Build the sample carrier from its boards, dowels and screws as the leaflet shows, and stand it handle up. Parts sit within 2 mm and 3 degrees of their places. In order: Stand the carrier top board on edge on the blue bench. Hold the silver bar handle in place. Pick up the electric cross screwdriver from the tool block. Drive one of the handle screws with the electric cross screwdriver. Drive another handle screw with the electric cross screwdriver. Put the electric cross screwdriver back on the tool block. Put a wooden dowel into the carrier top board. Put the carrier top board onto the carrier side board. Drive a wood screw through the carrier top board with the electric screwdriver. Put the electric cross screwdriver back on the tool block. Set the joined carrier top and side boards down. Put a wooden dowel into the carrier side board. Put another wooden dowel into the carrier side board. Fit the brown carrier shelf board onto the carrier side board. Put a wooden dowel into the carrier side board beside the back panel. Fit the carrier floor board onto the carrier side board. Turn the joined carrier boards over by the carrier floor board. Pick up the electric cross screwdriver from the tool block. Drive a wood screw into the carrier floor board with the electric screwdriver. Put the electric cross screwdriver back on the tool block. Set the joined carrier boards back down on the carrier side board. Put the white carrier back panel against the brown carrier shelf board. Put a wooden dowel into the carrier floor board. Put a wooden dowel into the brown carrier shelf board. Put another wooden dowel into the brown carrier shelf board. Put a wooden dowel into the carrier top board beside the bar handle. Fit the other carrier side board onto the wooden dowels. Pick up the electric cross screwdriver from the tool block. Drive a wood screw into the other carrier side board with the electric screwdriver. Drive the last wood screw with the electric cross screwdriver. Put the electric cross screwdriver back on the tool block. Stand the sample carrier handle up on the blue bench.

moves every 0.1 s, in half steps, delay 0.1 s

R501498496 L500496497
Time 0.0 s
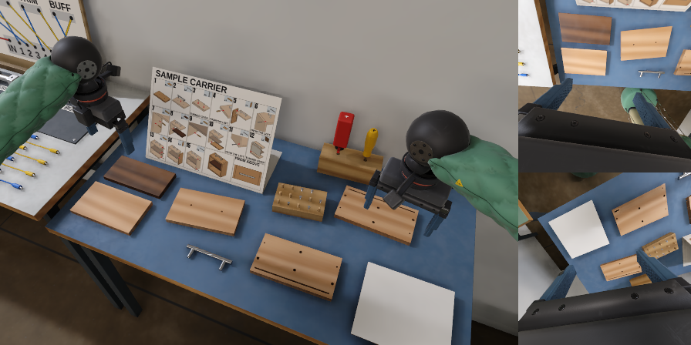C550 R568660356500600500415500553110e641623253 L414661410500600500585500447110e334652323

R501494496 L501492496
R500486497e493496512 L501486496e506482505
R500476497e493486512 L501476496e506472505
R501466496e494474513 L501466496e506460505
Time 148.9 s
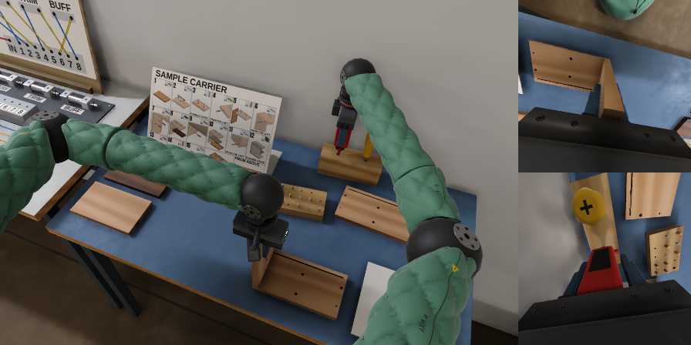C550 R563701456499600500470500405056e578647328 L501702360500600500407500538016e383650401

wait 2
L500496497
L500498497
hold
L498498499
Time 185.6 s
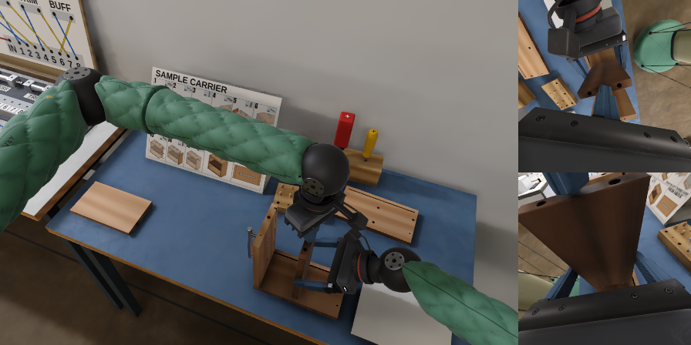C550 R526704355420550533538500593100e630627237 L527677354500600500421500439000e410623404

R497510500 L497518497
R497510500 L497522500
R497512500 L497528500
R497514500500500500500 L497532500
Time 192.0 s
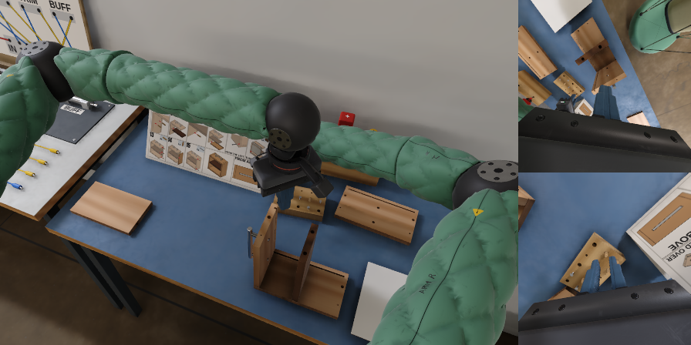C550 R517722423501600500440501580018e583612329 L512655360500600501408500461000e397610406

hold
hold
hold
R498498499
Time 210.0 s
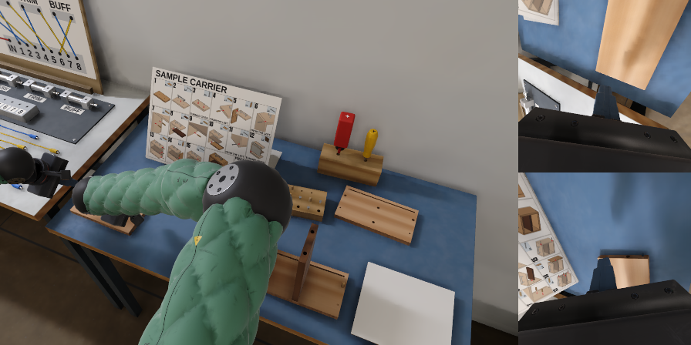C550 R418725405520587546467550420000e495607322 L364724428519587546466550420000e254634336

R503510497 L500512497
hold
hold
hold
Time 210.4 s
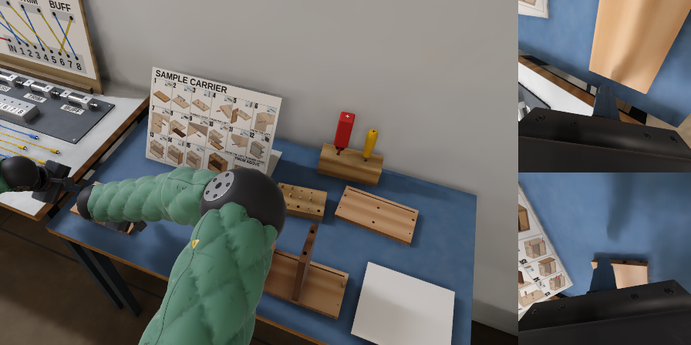C550 R417728405519587546467550420000e495608322 L363728428519586546467550420000e254635336

R501498498
R504498498 L504496498
L507496498
R504496495
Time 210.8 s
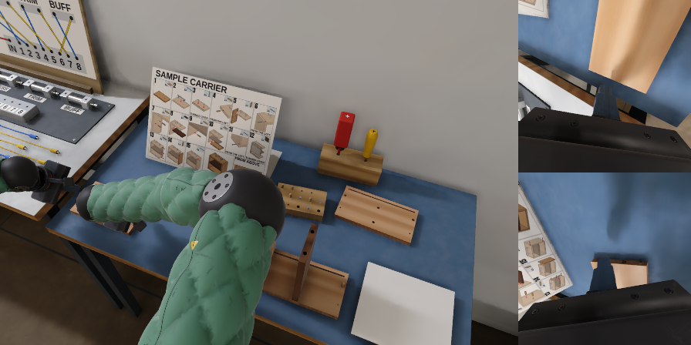C550 R418728405519587546467550420000e495608322 L363728428519587546467550420000e254635336

hold
hold
L500496497
R500506497 L498504496
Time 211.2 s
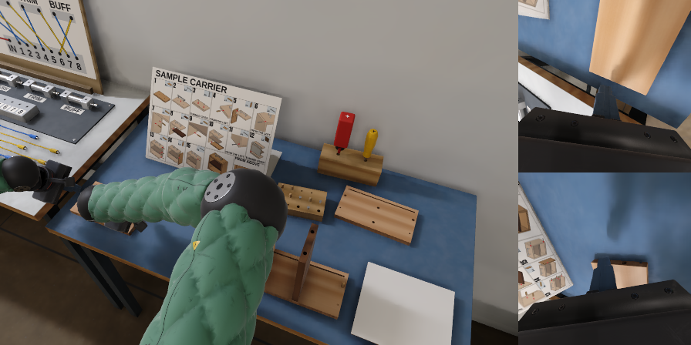C550 R418728405519587546467550420000e496608322 L364728428519586546467550420000e254635336

R498520496 L497518495500498500500
R498530496 L498530493
R500530497 L501530496
R498524496 L504524495
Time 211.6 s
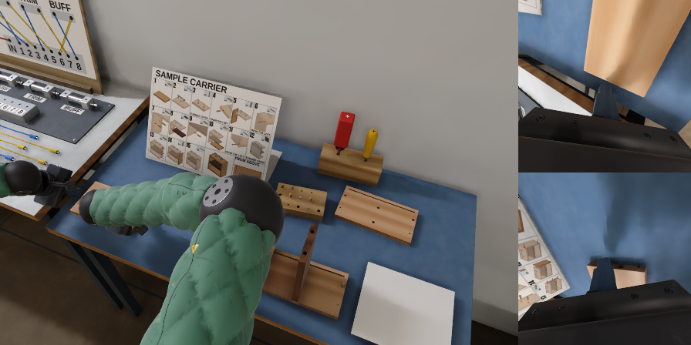C550 R418734405520587546467550420000e494613323 L363734427519587546467550420000e255637336

R493510499 L508508494
R489498501 L512498492
R485494503e474514507 L515494492
R485496503e475510505 L515496492
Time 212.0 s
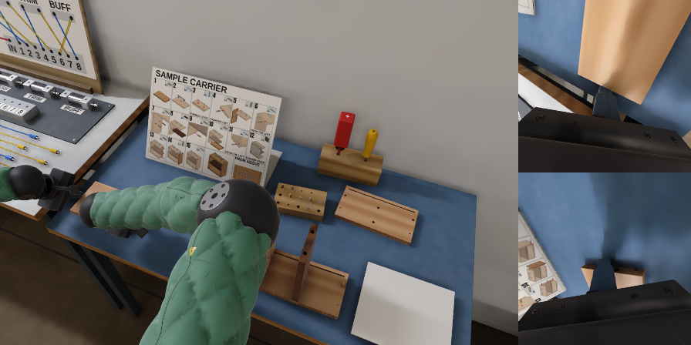C550 R417736406520587546467550420000e493615323 L364735427519587547467550420000e256638337

L516496490
R486496501500498503500
hold
hold
R487474500 L519474490
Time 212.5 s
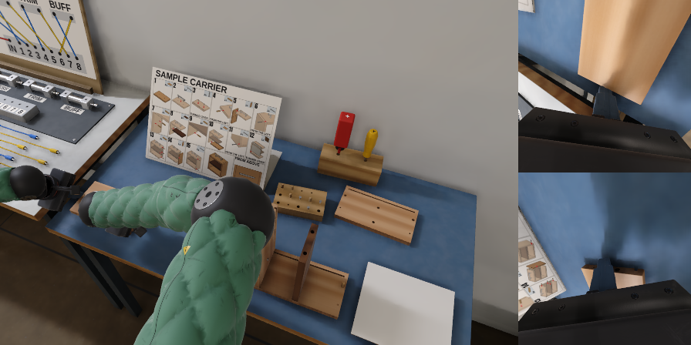C550 R416736406521587545467550420000e492614323 L364735427517586547468550420000e256639337

R485452496 L519450490497504497500
R483442483501504511500 L520432485496510505500
R478452464498512522500 L522430477494518513500
R475472445494520532500e536512491 L530434470492526522500
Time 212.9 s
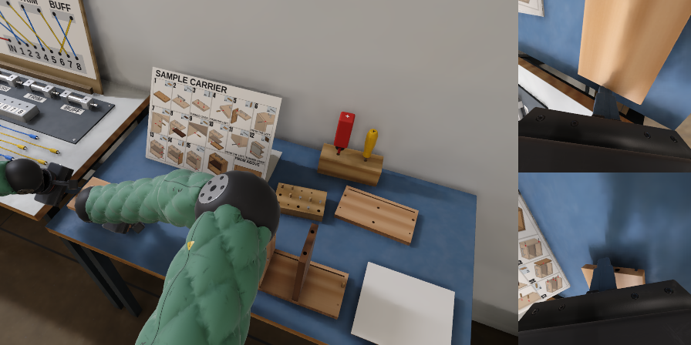C550 R416729405520587545465549420000e494610323 L364728427516587546465549420000e255636337

R471488434492526538500 L536442470488530529500e535476537
R469500438491528542500 L542454475487534534500
R468502445493530543500 L547460482486534535500
R469504456493530543500 L553470487486534535500
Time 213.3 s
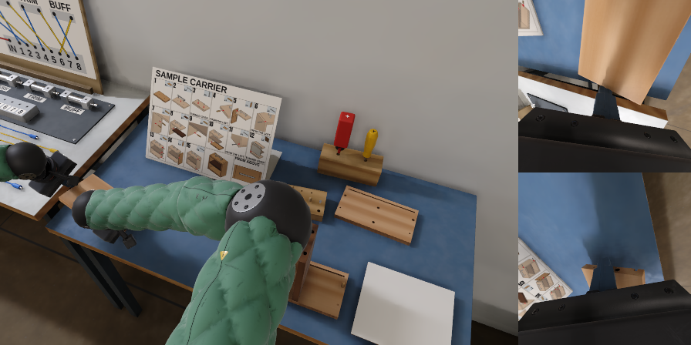C550 R413728391505593536438531428000e509615318 L368716423502592538439531427000e262629344

R470502464492530540500 L556474489486534535500
R470498470492528540500e536558478 L557480491486534535500
R468496473494530542500e536560475 L559482489486532535500
R470492477495530543500e536568473 L561486489486532535500
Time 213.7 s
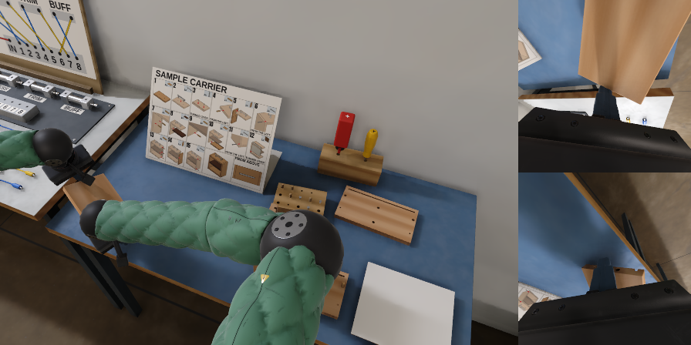C550 R409730382488595529418507443000e519625312 L377711425484593533419506442000e277626354

R470490483495532543500e536570470 L563490490486532535500
R471486491495532543500e530570470 L566494493485534537500
R473484498494532542500e528566469 L569496495484534538500
R478480510494532542500e523566470 L571500499484532538500
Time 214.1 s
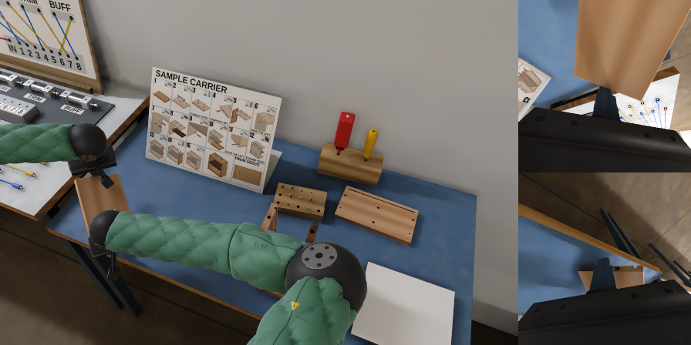C550 R403731377469591528409480463000e527638306 L388708426467589532410480462000e296624364

R482476519494532542500e520564470 L570502504485530537500
R487472528495534543500e517562470 L570504506485530537500
R487470534495534540500 L570506506485532537500
R491466539495534540500 L572508508485532540500
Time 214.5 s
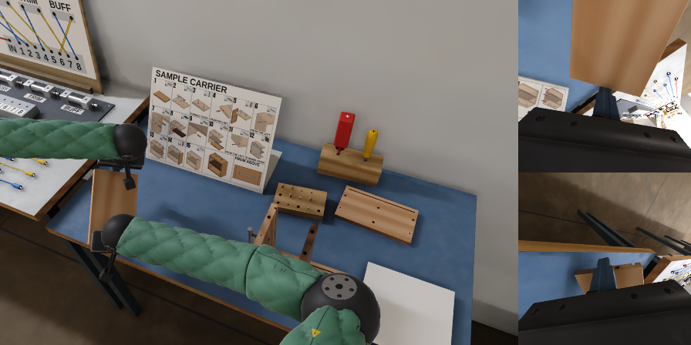C550 R400729378451582531413453486000e532649299 L401708431451580534413453484000e319621371

R494464542495534540500 L569510505485530540500
R498464546495534540500 L566516503485530540500
R502466551495536540500 L564522504485530540500
R508470559495536540500 L563530508485530540500
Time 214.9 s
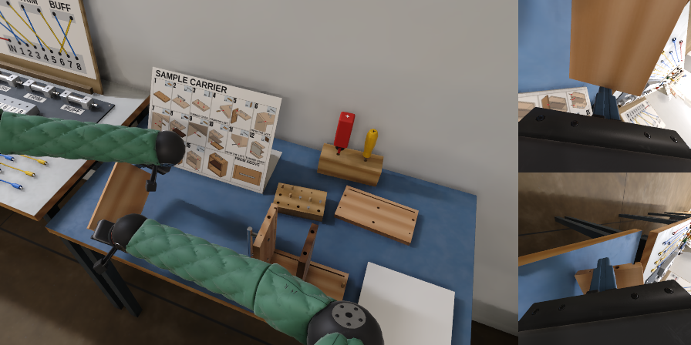C550 R397724384438569537428431508000e533662293 L416709436439567542429430507000e342621373

R513476566496536539500e488560477 L562538510486528538500
R521484572495536537500 L558546515486528538500
R524490572495534535500 L552550515488526537500
R523492553498522522500 L530532504491514524500
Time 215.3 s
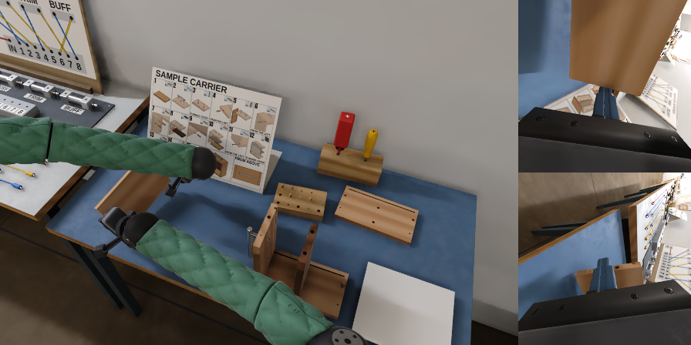C550 R397722395431555547453416527000e530674288 L429717442433553552453416526000e365626372

Le546522489
R516490516504508501500
hold
hold
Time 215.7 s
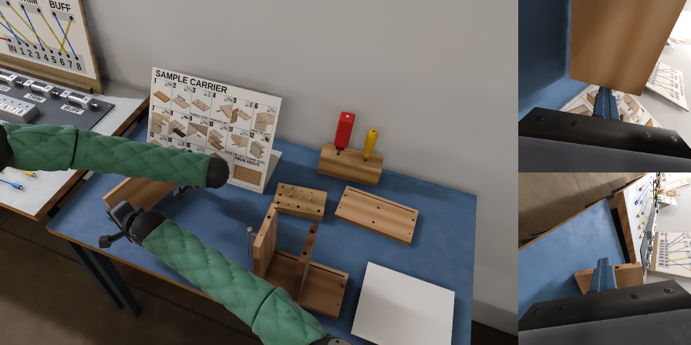C550 R398721398430550550460414531000e530676287 L433720443432550554460413530000e368626371

hold
hold
hold
hold
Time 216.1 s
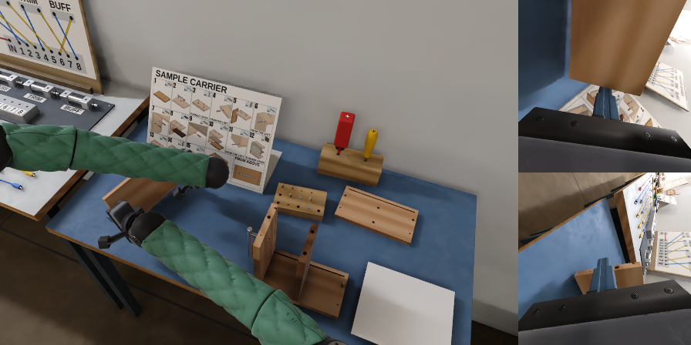C550 R398722398430550551461413531000e530676287 L433720443433550554460413530000e369627371

R518498513 L487506487
R518502513 L487510487
R517506514 L489514488
R517506514 L490512487
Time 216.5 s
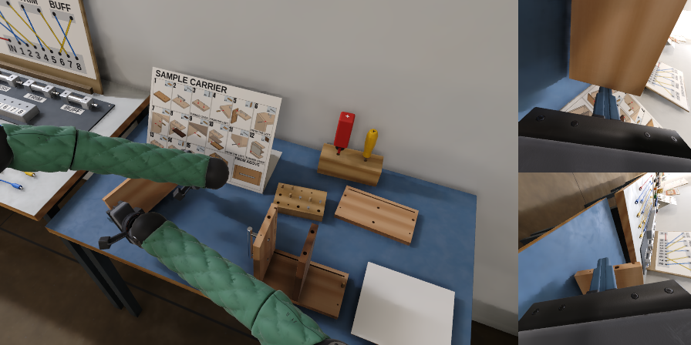C550 R398722398430550551461413531000e529677286 L433721443433550554460414530000e369628371

hold
L489504485
hold
hold
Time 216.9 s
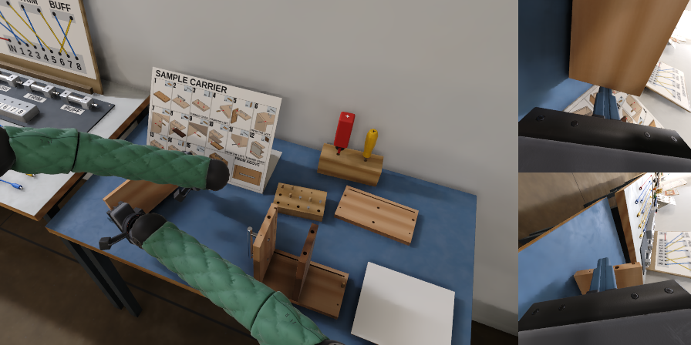C550 R398723398430549551461413530000e529677286 L433722443433550554460414530000e369628371

R515502507 L492502491
R510502501 L497502497
R504502495 L502500504
R498502490 L506500508
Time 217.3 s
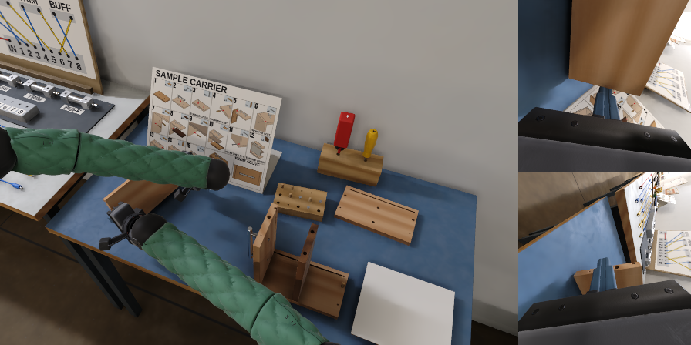C550 R398723398431550552461413530000e529679285 L433723444432550553460413530000e371629370

R495498488 L508496506
hold
hold
hold
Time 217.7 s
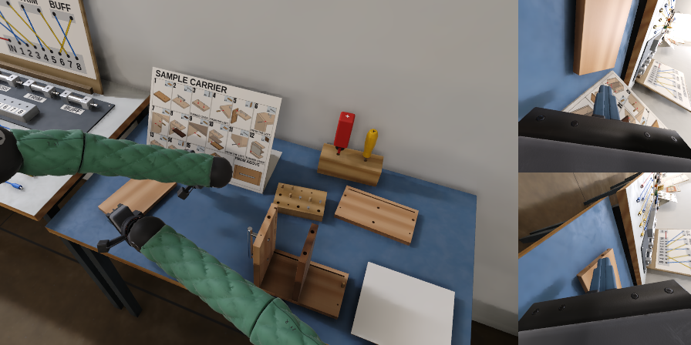C550 R398723397431550553461413531000e529681284 L434723445431550552460413530000e372630370

hold
hold
R498498496
R495498493
hold
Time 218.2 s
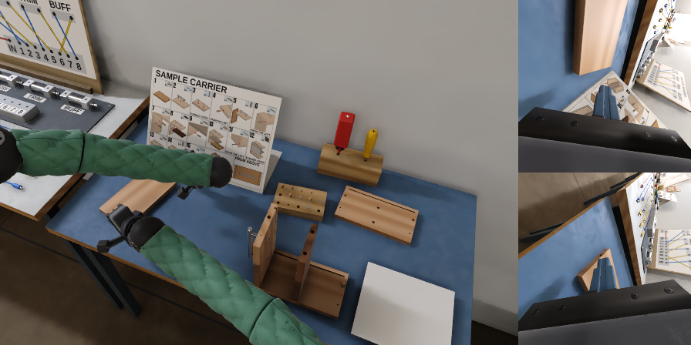C550 R397723397431550553461413531000e528681284 L434723445431550552460413530000e372630370

L498496496
R500496497
hold
R492502504495498493500 L492502504495500493500
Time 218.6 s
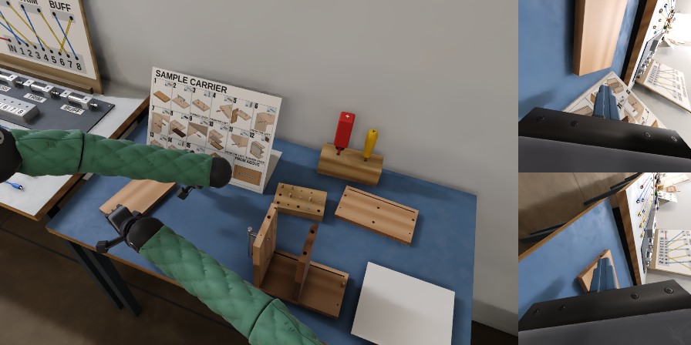C550 R397723397431550553461413531000e528681284 L434723445431550552460413530000e372630370

R480510512487496481500e469456555 L474510515488498483500
R469512521481496473500e451440574 L458514522482496475500
R465516523479496469500e440440575 L453518526480496471500
R472510518484496476500e443454562 L463512519484498476500
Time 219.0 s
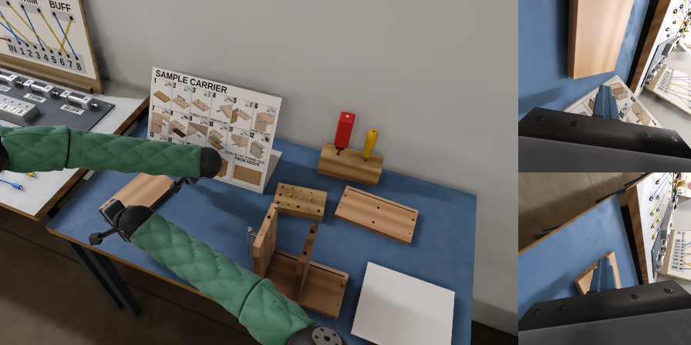C550 R392727401439566544447425539000e521671296 L427726449439566545447424538000e361630372

R486502507492498488500 L481504507490500487500
hold
hold
R503496497500500500500 L504496495
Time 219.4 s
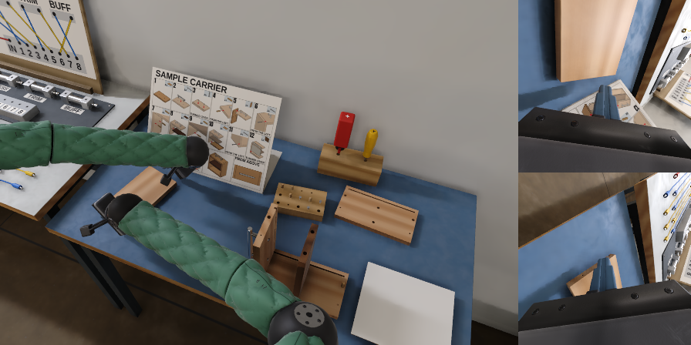C550 R391727402442570541443429541000e518668299 L425727450443571542442429541000e357630372

hold
R497498497
L496498499
L498498496
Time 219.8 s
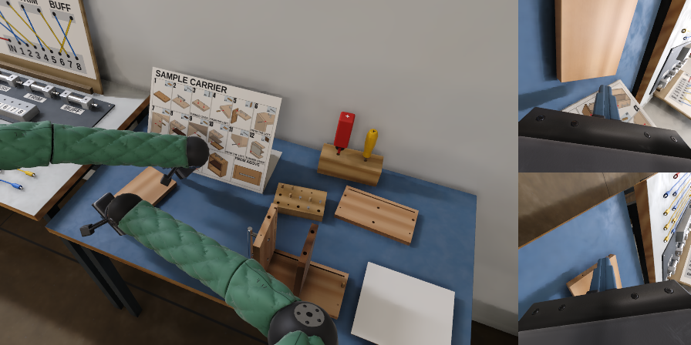C550 R390728403442571541443429541000e518668299 L425727451443571542442429541000e356630372

hold
L501496496
hold
R500500497 L500500497
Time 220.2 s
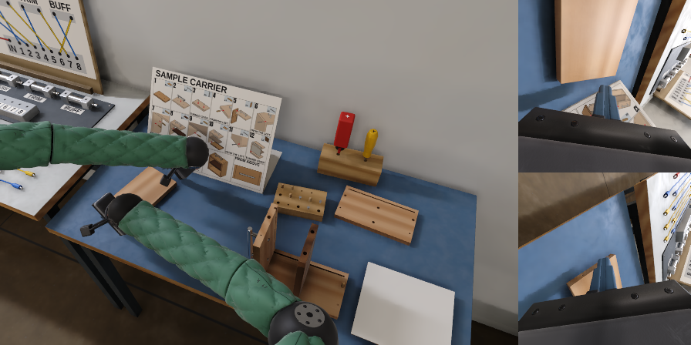C550 R391727402442571541443429541000e518668299 L425727450443571542442429541000e356630372

R500512497 L501512498500498500500
R501526496 L504526498
R502532494 L503530497500498503500
R503528497 L500526497
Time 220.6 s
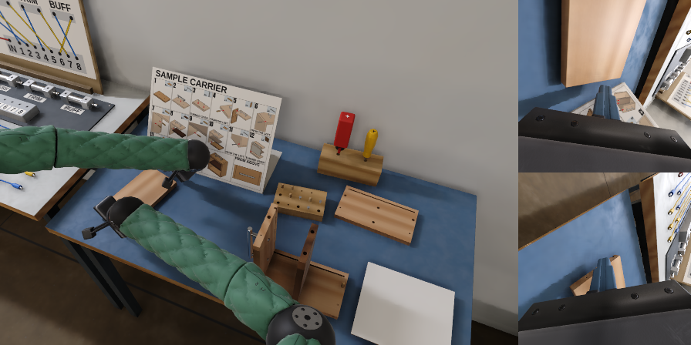C550 R391733402442571541443429541000e517671298 L425733451442571541442429541000e358634371

R504516501 L498514493
R506504505 L495502488
R508496509 L492494485
R509496511e489492509 L490496484
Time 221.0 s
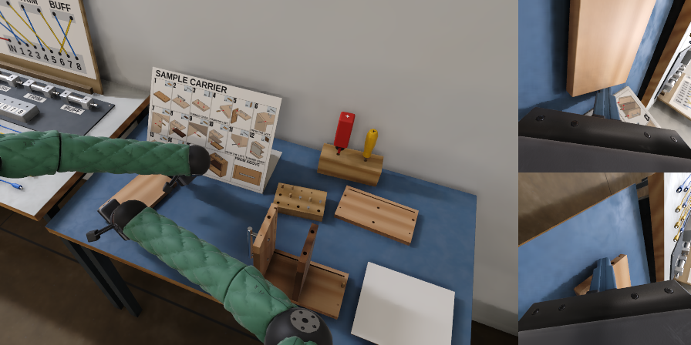C550 R391735403442571541443429541000e516672298 L424735450442570541443429541000e358635371

R514496512501500498500e492492509 L492498485
hold
hold
hold
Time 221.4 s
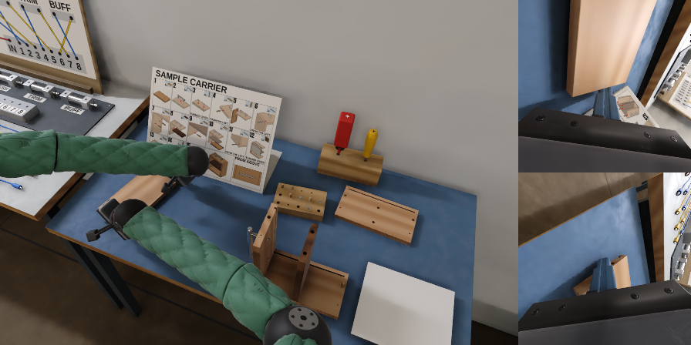C550 R391735403441571539442429541000e516671299 L424734449443570543442429540000e357635371

R517474511 L492478485e514498499
R516452508 L491456482497496500500
R518438497501502493500 L493442471495496496500
R522442477496502486500 L494446454489496491500
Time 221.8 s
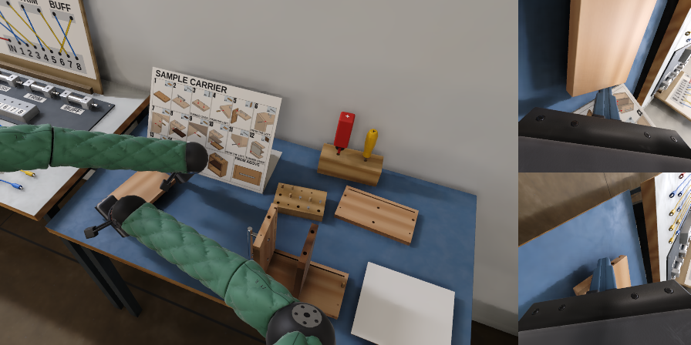C550 R391729402442572539441430541000e518668300 L424727448445572543441430541000e353629372

R528454451491500477500e521446515 L498458428484494482500
R535468430486498467500e522434518 L503470409479492472500
R544476419482496459500 L511478400475490464500
R552482426480496455500 L517484405472490461500
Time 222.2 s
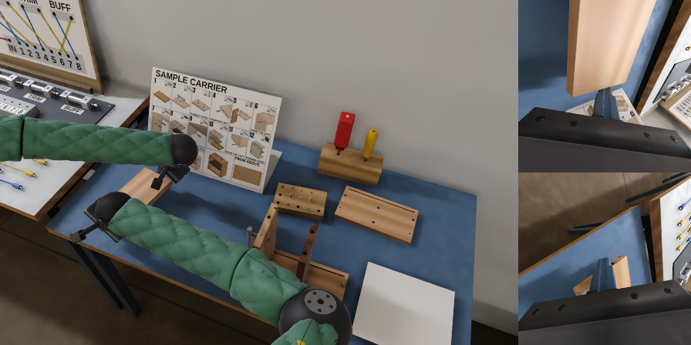C550 R395722386457586528427449546000e523655302 L427720434460586533427449546000e338625373

R558488431482496453500 L523490413471492460500e444526492
R563490438480496452500 L527494418472492459500e450528492
R565488444479496454500 L532494425472492459500e454532490
R568488450479496451500 L533494429471492457500
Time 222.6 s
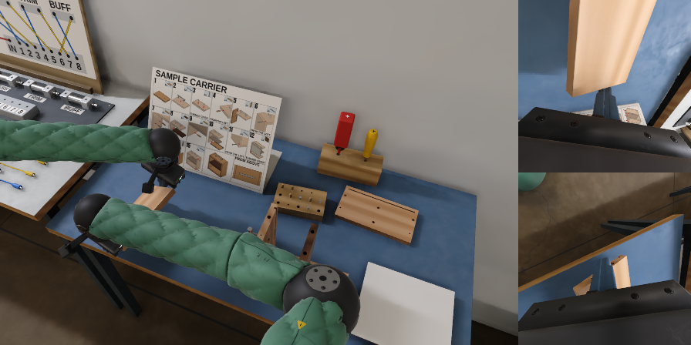C550 R405722370485598512414481548000e523642307 L433718420488598516414481548000e324629371

R569486461480496452500e474442528 L537494440472492459500
R572484469480494452500e468444528 L541496448471494460500
R578482479480494452500e467446527 L547494456471494457500
R581482487480494452500 L549494466471494457500
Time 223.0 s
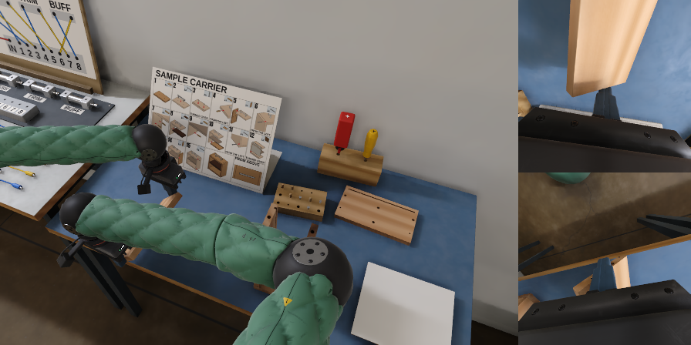C550 R417720361516599495412517544000e518631312 L443716412518598500412516545000e316636368

R583482494480494452500 L554496470471494457500
R583482497482494453500 L556498474471496457500
R584488502482492453500 L558506478471496457500
R585496508480492455500e446458528 L558514483472496459500e525578482
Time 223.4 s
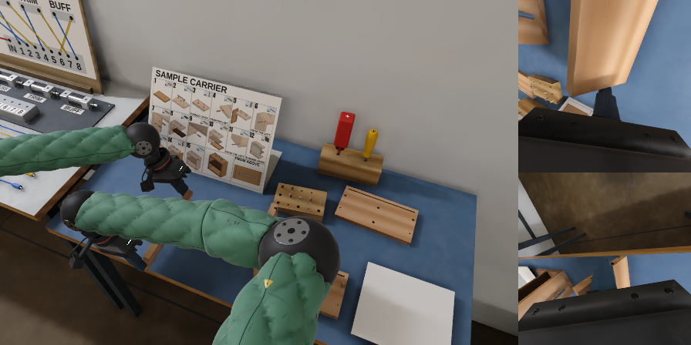C550 R433719358546587481420550534000e513625315 L455716411548587485421550535000e315648365

R580506517482494459500e435450531 L556524489475498464500
R572510523487494463500e439472527 L551528495480498468500
R547506521495496478500e466498513 L530522492485500480500
R523496516501496490500
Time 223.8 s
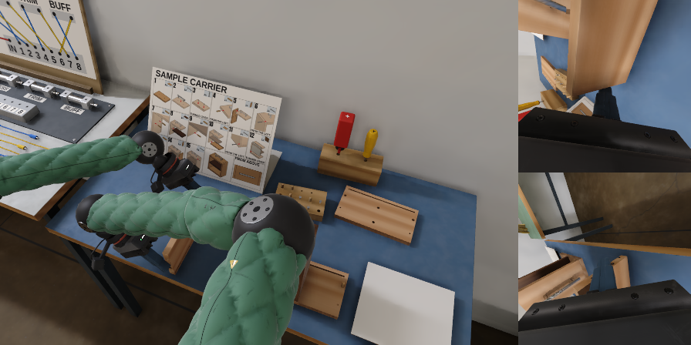C550 R445722359565571473433570525000e504618319 L464721413567571478433570525000e319661362

R511492512
hold
hold
hold
